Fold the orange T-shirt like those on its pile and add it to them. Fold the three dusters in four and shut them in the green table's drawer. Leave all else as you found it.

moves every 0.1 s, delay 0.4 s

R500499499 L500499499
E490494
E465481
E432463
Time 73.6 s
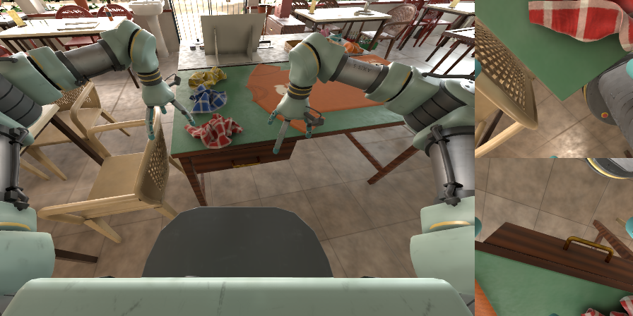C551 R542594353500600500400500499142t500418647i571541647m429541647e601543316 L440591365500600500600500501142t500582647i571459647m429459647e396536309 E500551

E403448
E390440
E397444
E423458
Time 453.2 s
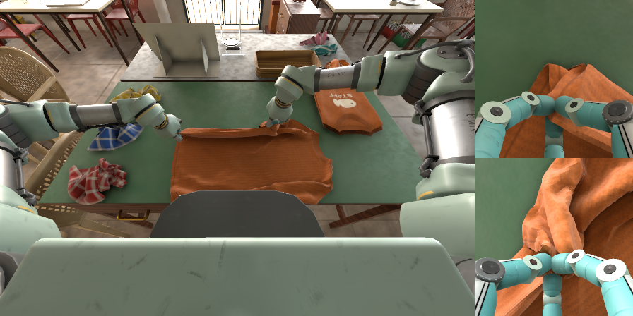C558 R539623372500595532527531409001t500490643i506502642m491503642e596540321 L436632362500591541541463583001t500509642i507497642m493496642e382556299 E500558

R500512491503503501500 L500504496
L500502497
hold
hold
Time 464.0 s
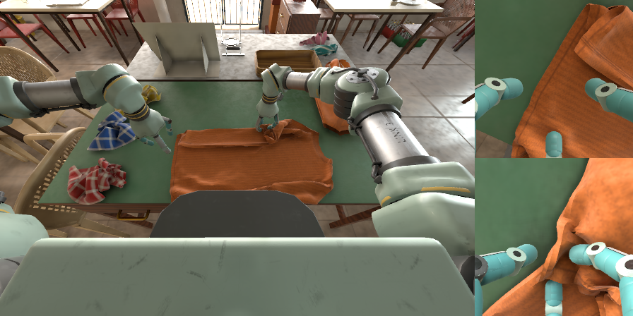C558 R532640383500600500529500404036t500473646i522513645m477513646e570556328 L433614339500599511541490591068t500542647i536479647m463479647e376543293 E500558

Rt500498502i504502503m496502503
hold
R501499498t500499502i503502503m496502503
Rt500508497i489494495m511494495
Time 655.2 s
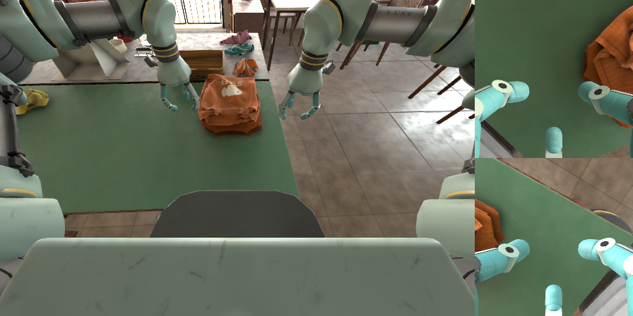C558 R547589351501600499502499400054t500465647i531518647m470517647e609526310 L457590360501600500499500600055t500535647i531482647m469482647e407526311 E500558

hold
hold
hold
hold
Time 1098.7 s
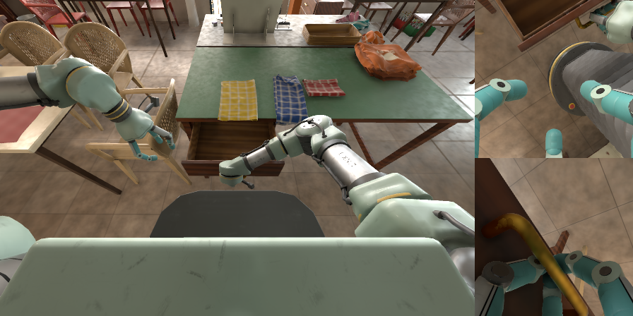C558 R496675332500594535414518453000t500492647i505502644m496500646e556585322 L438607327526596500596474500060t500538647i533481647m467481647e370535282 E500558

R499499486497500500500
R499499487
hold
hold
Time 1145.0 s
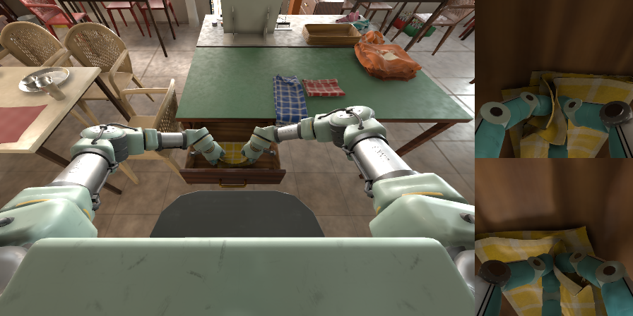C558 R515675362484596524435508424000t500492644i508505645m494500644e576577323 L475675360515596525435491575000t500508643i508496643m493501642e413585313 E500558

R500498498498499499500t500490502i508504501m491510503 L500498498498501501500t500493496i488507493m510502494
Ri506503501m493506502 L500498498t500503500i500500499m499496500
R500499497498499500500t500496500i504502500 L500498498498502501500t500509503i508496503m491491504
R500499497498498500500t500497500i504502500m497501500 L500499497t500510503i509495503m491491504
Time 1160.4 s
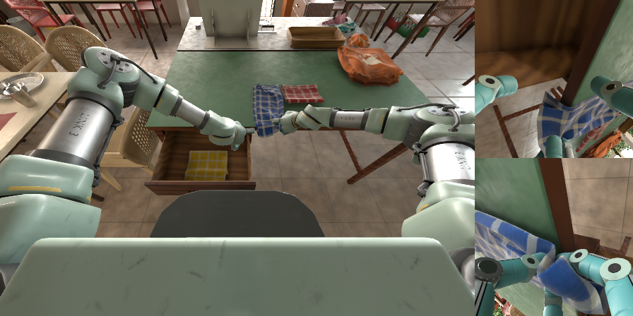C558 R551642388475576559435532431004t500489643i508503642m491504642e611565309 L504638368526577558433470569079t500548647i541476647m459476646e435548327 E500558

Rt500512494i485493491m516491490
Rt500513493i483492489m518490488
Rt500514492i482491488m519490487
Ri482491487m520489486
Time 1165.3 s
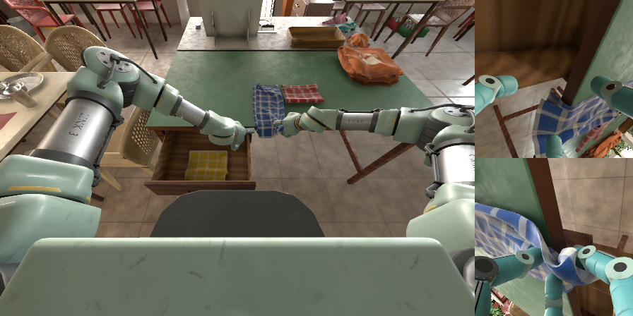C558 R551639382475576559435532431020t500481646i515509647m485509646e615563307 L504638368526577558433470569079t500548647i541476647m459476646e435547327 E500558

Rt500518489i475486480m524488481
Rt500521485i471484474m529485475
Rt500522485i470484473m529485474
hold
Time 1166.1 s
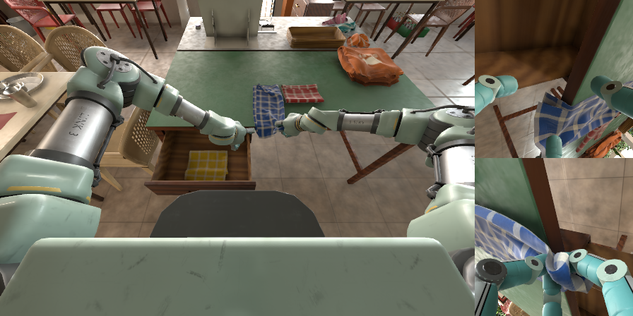C558 R552639381475576559435532431001t500491643i508504644m492502643e616563306 L504638368526577558433470569079t500548647i541476647m459476646e435548327 E500558

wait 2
R499498498500499500500 L502496501t500499500i499500500m501500500e500503500
R499498499499498500500 L504492504500501500500t500496500i497502500m503502500e499504500
R500498499498496501500 L508488508500502501500t500492499i490506499m510506499e499504500
R500498499498494502500 L511486510501503501500t500497500i497502500m502502500e500505500
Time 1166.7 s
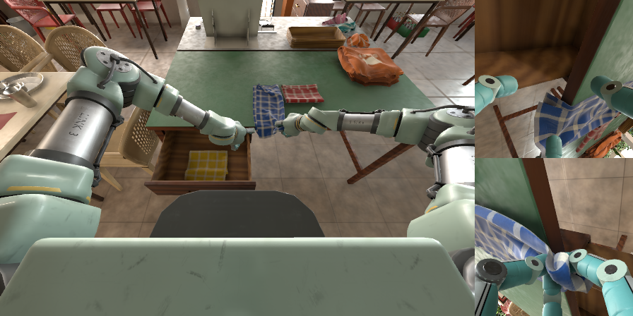C558 R552639381475576559435532431001t500491643i508504644m492502643e616563306 L504638368526577558433470569079t500548647i541476647m459476646e435547327 E500558

R500499499498493502500 L513486512501503501500t500495499i494503499m506503499
R501499499498493502500 L514487513501503500500t500486497i484509495m516509496
R501499499497493502500e496487506 L515488514500504500500t500497500i496502500m503502500
R502498499497492502500 L515489514500504500500t500489498i486508496m514508497
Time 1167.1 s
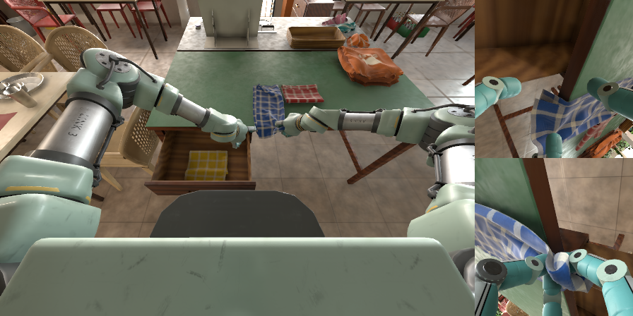C558 R552639381473577558436531429001t500491643i508504644m492502643e616562306 L506636370526577558435470569067t500543646i536479646m464479646e435548327 E500558

R502498499497492502500 L514490515500504500500t500502502i505497503m495497503
R502497499498493502500 L514491515501504500500t500499501i502499502m499499502
R502498499498493502500 L515493514501504500500t500501501i501499502m499499501
R502498499498493502500 L516495514t500497501i499501501m501501501
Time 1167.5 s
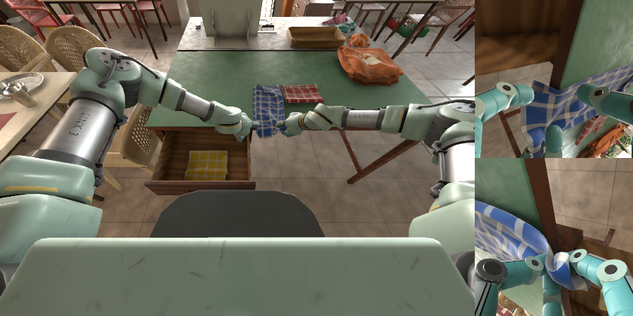C558 R552639381467578553442527423001t500491643i508504644m492502643e616559306 L511632374528577557438469572049t500535645i527484645m473484645e436548328 E500558

R502498499498493502500 L516497514500503501500t500496500i495503499m505503499
R502498499498494501500 L517498515500503501500t500488496i486508494m515509494
R502498499499496501500 L517500516t500498500i499501500m501501500e524503500
R503498499 L519502517t500492498i491505497m509505497
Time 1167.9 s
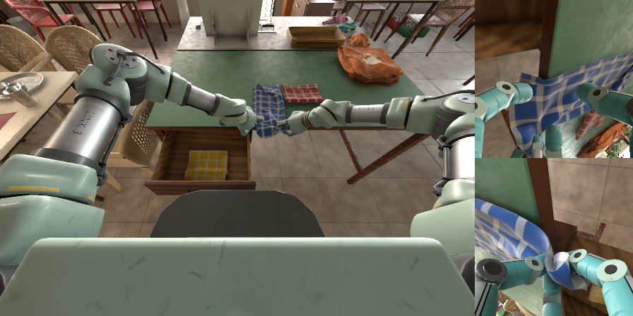C558 R553639381460579548448523418001t500491643i508504643m492502643e615554307 L516629380530577556441469574048t500533646i527484646m473484646e440546328 E500558

R504498498 L520505518t500502502i503498503m496498503
R505498498 L522507519t500497499i496502499m504502499
R505498498 L520510517t500488496i485508493m515508493
R505498499 L518510515t500498501i499500501m501500501
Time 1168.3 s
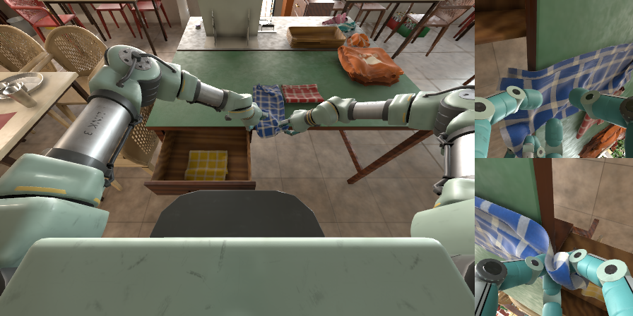C558 R554639381456579544453521414001t500491643i508504643m492502643e615553308 L522630385531577555443468576031t500526645i520489644m481489644e447547328 E500558

R504498499 L512510510t500500502
R503498499 L507510506t500503502i503499503m497498503
L503510502t500493497i491506496m509506496
L501511500t500499500i500501500m500501500
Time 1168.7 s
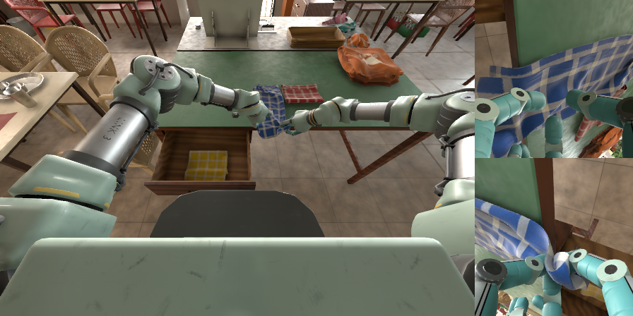C558 R556639381456579543453521414001t500491643i508504643m492502643e616553307 L529633392531577555444468576014t500518643i512493642m489493642e456551328 E500558

R499498499 L500511499t500495499i496503498m504503498
R500499499 L500510499t500503503i507496504m493496504
L499507499
R499499500 L499503500
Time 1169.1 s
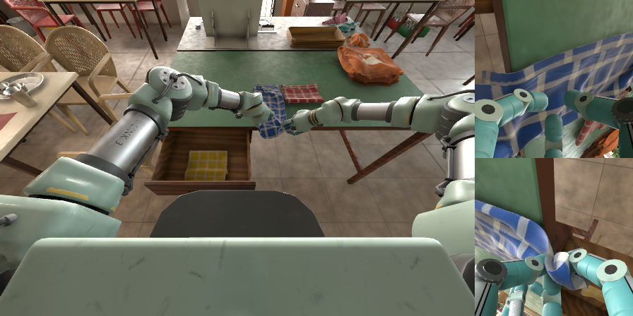C558 R557639382456579543453521414001t500491643i508504643m492502643e616554306 L532637394531577555443468576012t500517644i511494643m489494643e461556327 E500558

R498498502 L499501503t500502500i503498501
R498498505 L499499506t500501500m499499500
R498498507 L498499510
R499498510 L498499512i503498501
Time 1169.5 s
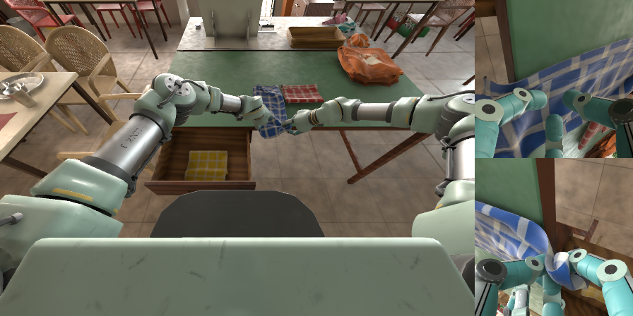C558 R558639382456579543453521414001t500491643i508504643m492502643e616554306 L532640395531577555443468576020t500519647i516491646m484491646e462560326 E500558

R499498512 L499500514
R498498512 L499500515i504498501
R498498511 L499500514
R498498510 L498499512
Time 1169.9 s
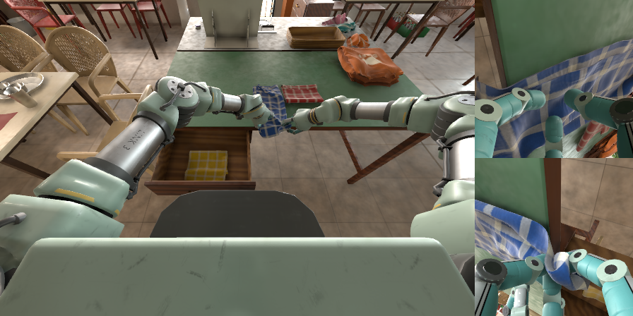C558 R558639384456579543453521414001t500491643i508504643m492502643e616555307 L532640397531577555443468576023t500520647i516491646m483490647e464561326 E500558

R499498508 L498499509i505499502
R499498505 L497499506t500501500i506498502m499499500
L496496502
L496492498t500502500i508497502m498499500
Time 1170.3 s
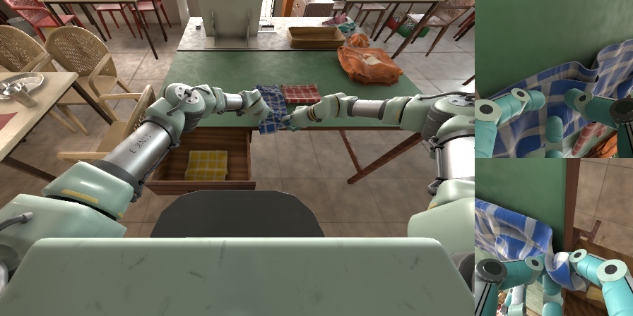C558 R557639388456579543453521414001t500491643i508504643m492502643e613557309 L532640403531577555443468576023t500520647i516490646m483490647e467564325 E500558

L494487495e494487505
R498498499 L494482493t500502500i507498501m498499500
L493481492t500501500i503499500
L494483492i498501499
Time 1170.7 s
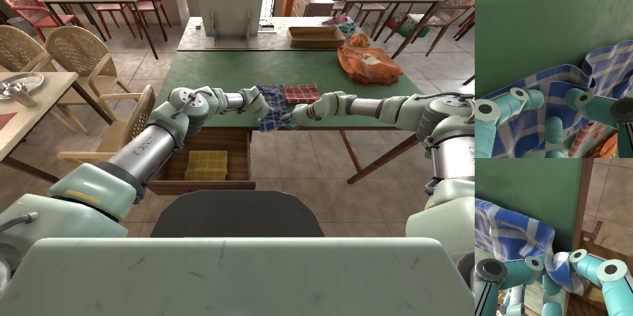C558 R557639390456579543453521414001t500491643i508504643m492502643e612558309 L532640405531577555443469576025t500521647i517489646m482489647e469567324 E500558

L496488494i496501499
hold
hold
L499498497
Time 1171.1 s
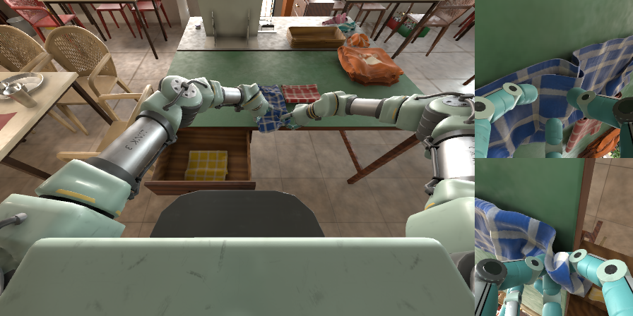C558 R557639390456579543453521414001t500491643i508504643m492502643e612558309 L530635404531577556443468576033t500523647i524487648m480489647e466561325 E500558

hold
hold
R499498498
hold
L498498496
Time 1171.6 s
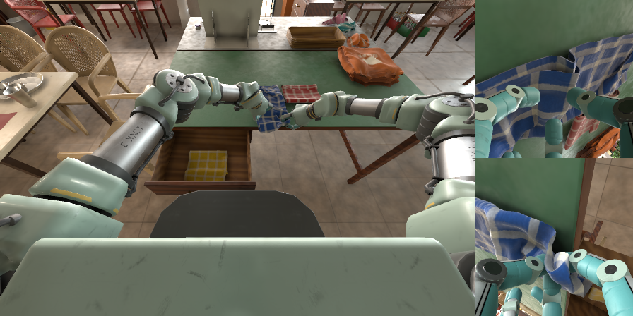C558 R557639390456579543453521414001t500491643i508504643m492502643e612558309 L530633403531577555443468576030t500523647i521488647m480488647e464558326 E500558

R499498498
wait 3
L499496493t500501500m499500500
L499495487500499499500t500503500i502499500m498499500
L498493479500498498500
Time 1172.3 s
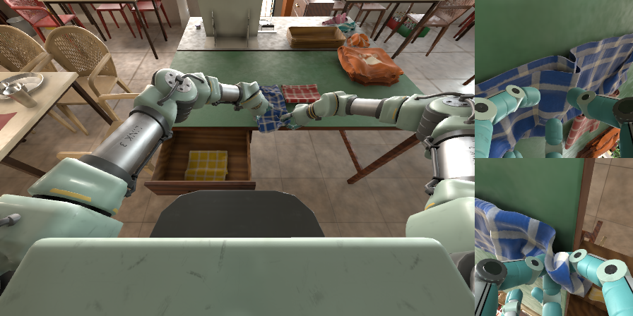C558 R558639390456579543453521414001t500491643i508504643m492502643e612558309 L530633403531577555443468576030t500523647i521488647m480488647e464557326 E500558

L498493474500497498500t500503500i503498500m497498500
L497494471499496498500t500503500m497498500
L498496471499496498500t500503500i503498500m497498500
R499498498 L498496473499496498500t500503500i503499500m497498500
L499497475499496498500t500503500i503498500m497498500e496494501
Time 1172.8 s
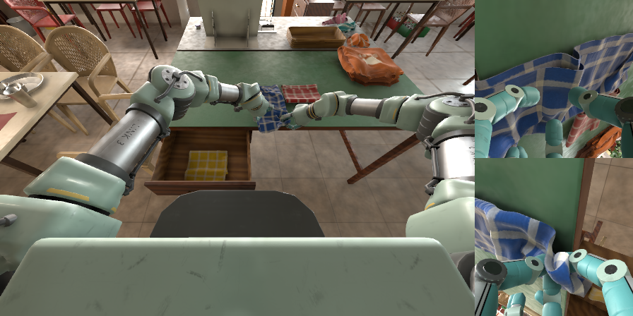C558 R558639390456579543453521414001t500491643i508504643m492502643e612558309 L530633400531577556443469576034t500525647i522487647m479488647e462555327 E500558

L499499476499497499500t500504500i503498500m497498500e497494500
L499501478i503498500m497498500
L498505480t500504500i504498500m496498500
L498509481500499500500
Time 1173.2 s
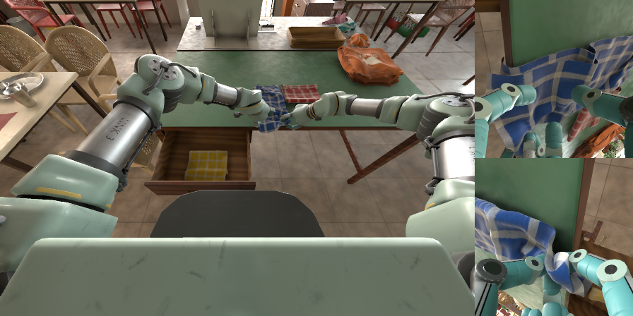C558 R558639390456579543453521414001t500491643i508504643m492502643e612558309 L529631391531577556439471573041t500529647i525486647m475486647e458551328 E500558

L498513483t500505500i505498500m496498500
L499516484t500503500i503498500
L500515487t500504500i504498500m496498500
L500513490
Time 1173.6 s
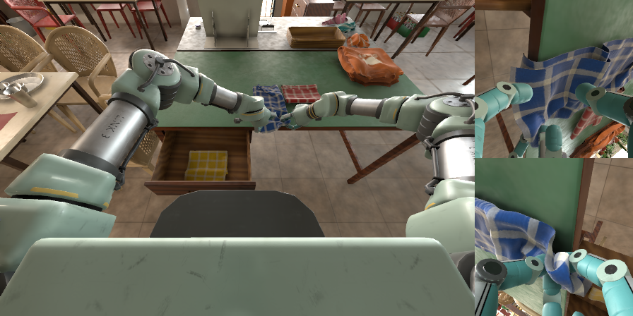C558 R558639390456579543453521414001t500491643i508504643m492502643e612558309 L530632385530577557436472572049t500533647i528484647m472484647e456549328 E500558

L499508494
hold
hold
L499499498
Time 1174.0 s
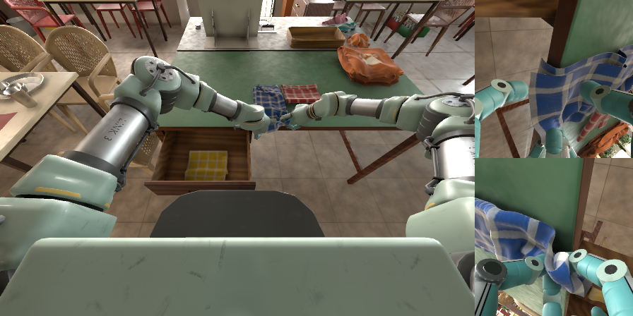C558 R558639390456579543453521414001t500491643i508504643m492502643e612558309 L530637380529577557436472571058t500537647i532481647m468482647e456552328 E500558

hold
hold
hold
L499499499
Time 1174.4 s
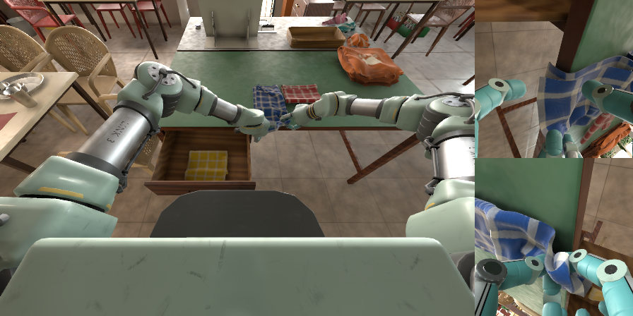C558 R558639390456579543453521414001t500491643i508504643m492502643e612558309 L530639379529577557436472571062t500539647i534481647m466481647e456554328 E500558

L499499500
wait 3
R499497498500498501500
R499496498500496502500
R500495498499494504500
R501494498500493506500
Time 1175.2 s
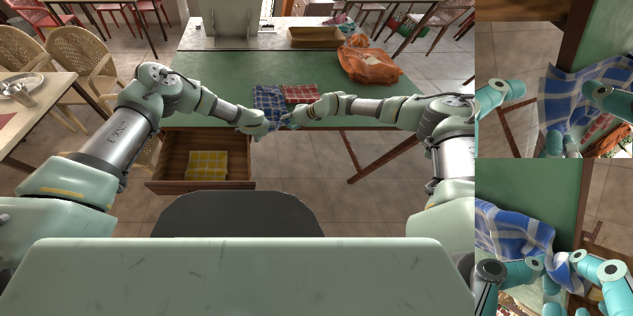C558 R558639390456579543453521414001t500491643i508504643m492502643e612558309 L530639379529577557436472571062t500539647i534481647m466481647e456555328 E500558

R501494498499492507500
R501493498500491508500
R501493498500490507500
R501493498500490508500
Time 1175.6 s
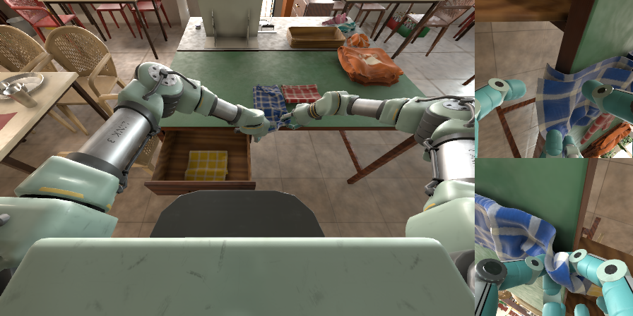C558 R558638390452578541456519412001t500491643i508504643m492502643e613560309 L530639379529577557436472571062t500539647i534481647m466481647e456555328 E500558

R501493498500491508500
R500493498500491508500
R501493498500491507500
R500493498500491507500
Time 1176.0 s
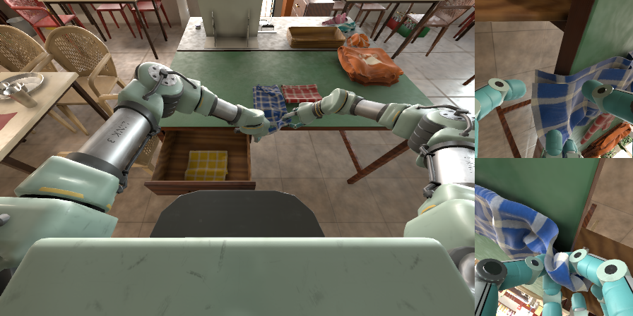C558 R558637390442573535464515408001t500491643i508504643m492502643e614565307 L530639379529577557436472571062t500539647i534481647m466481647e456555328 E500558

R500493498500492506500
R499494498500493505500
R499495498
R499497498500498502500
